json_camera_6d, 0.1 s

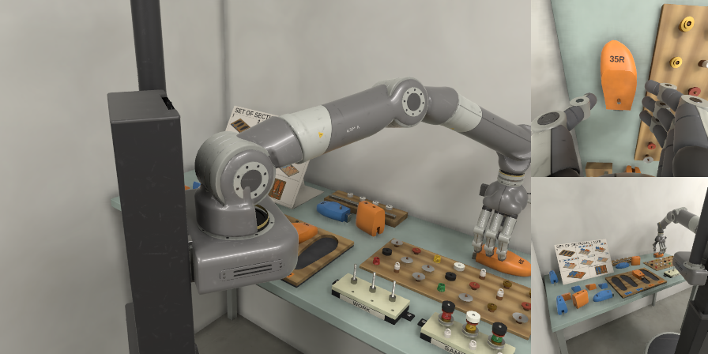R 626 175 1258, 0 93 38, -66 28 -70, 79, tips 0 -52 176, 30 50 178, 0 50 178, -30 50 178. Base. Camera 709, 1 -92 -38
{"arm": {"position": [0.626, 0.175, 1.258], "rotation": [0.752, 0.254, -0.609, -0.660, 0.282, -0.697], "gripper": 0.079, "thumb": [0.000, -0.052, 0.176], "index": [0.030, 0.050, 0.178], "middle": [0.000, 0.050, 0.178], "ring": [-0.030, 0.050, 0.178]}, "base": [0.000, 0.000, 0.000]}

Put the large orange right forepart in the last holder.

{"arm": {"position": [0.627, 0.193, 1.266], "rotation": [0.752, 0.253, -0.609, -0.660, 0.284, -0.696], "gripper": 0.075, "thumb": [0.000, -0.049, 0.176], "index": [0.030, 0.047, 0.178], "middle": [0.000, 0.048, 0.178], "ring": [-0.030, 0.047, 0.178]}, "base": [0.000, 0.000, 0.000]}
